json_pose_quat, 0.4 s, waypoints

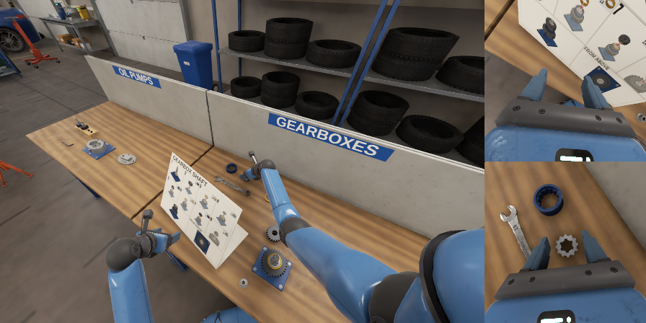R 750 -140 40, 55 30 -78, 49 -87 0, 62. L 429 219 128, 54 -19 -82, -33 -94 0, 68. Base. Camera 110 -13 799, 69 -11 -71, -16 -99 0
{"right": {"position": [0.750, -0.140, 0.040], "rotation": [0.082, -0.913, -0.237, -0.322], "gripper": 0.062}, "left": {"position": [0.429, 0.219, 0.128], "rotation": [0.050, 0.940, -0.162, 0.297], "gripper": 0.068}, "base": [0.000, 0.000, 0.000]}

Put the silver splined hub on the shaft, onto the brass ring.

{"right": {"position": [0.750, -0.140, 0.020], "rotation": [0.081, -0.915, -0.229, -0.321]}, "left": {"rotation": [0.053, 0.940, -0.164, 0.296]}}
